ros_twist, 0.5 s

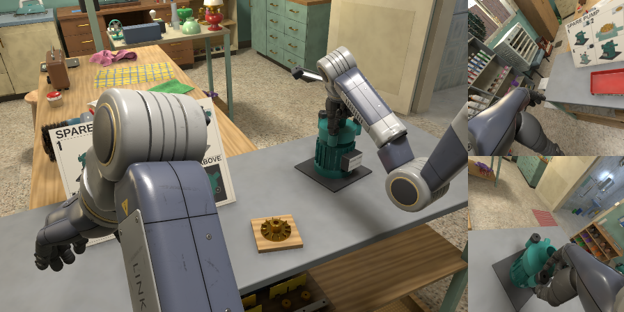R 429 -486 185, 2 0 -100, -3 -100 0, 18, tips 15 23 124, 16 68 126, 6 44 71, -10 40 64, -21 39 57. L 513 240 329, 0 0 -100, -100 -3 0, 96, tips 15 12 123, 21 -106 124, 4 -106 125, -13 -107 122, -28 -104 102. Base. Camera 224 432 667, 42 -73 -53, -88 -47 -4

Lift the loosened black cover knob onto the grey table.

right_twist: {linear: {x: -0.001, y: 0.001, z: -0.005}, angular: {x: 0.01, y: 0.00, z: -1.49}}
right_gripper: {position: 0.000}
right_thumb: {thumb_x: 0.000, thumb_y: 0.009, thumb_z: 0.000}
right_index: {index_x: 0.001, index_y: -0.018, index_z: -0.002}
right_middle: {middle_x: 0.001, middle_y: 0.000, middle_z: 0.006}
right_ring: {ring_x: 0.000, ring_y: 0.000, ring_z: 0.005}
right_little: {little_x: 0.000, little_y: 0.001, little_z: 0.004}
left_twist: {linear: {x: 0.000, y: 0.000, z: 0.000}, angular: {x: 0.00, y: 0.00, z: 0.00}}
left_gripper: {position: 0.096}
left_thumb: {thumb_x: 0.000, thumb_y: 0.000, thumb_z: 0.000}
left_index: {index_x: 0.000, index_y: 0.000, index_z: 0.000}
left_middle: {middle_x: 0.000, middle_y: 0.000, middle_z: 0.000}
left_ring: {ring_x: 0.000, ring_y: 0.000, ring_z: 0.000}
left_little: {little_x: 0.000, little_y: 0.000, little_z: 0.000}
cmd_vel: {linear: {x: 0.000, y: 0.000}, angular: {z: 0.000}}
